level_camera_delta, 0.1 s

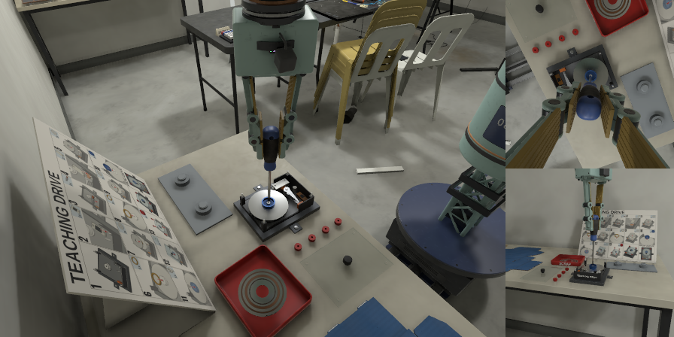R 26 370 467, 0 100 0, -100 0 -5, 30. Base. Camera 1360, -2 68 73, 100 3 0

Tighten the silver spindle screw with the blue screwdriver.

R499500501500459500491 B500500500
